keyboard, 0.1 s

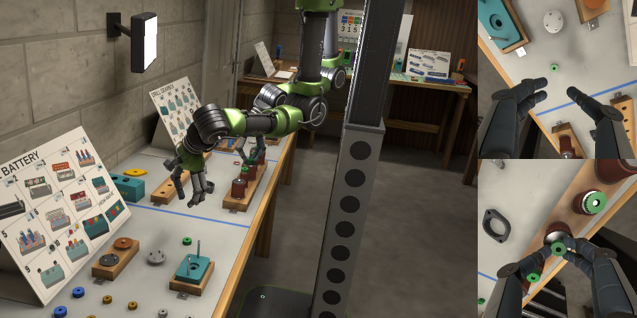R 82 540 1404, 0 100 0, 88 0 47, 15, tips 0 -16 145, 12 16 146, -12 14 146. L -96 512 1006, -1 100 0, -75 0 67, 29, tips 0 23 145, 12 -23 146, -12 -23 146. Base. Camera 648, 3 36 93, 100 -8 0

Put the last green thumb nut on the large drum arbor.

R> x15 L> f1 s1 z4
